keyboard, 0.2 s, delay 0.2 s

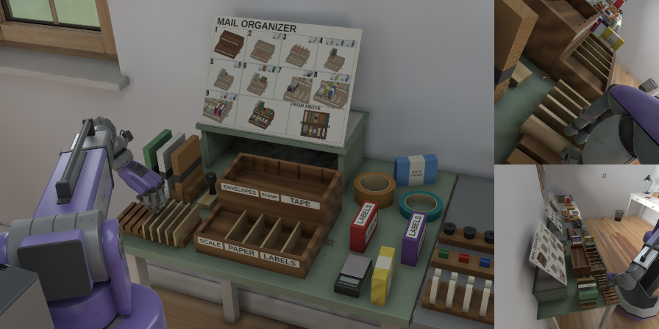R -302 970 1339, 0 100 0, 91 0 -42, 12, tips 15 34 122, 24 61 123, 6 61 123, -9 32 78, -18 32 70. Base. Camera 1822, -4 54 84, 100 7 0

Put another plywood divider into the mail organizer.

> d1 f4 x9 thumb 0 4 0 index 0 -4 -1 middle 1 -5 0
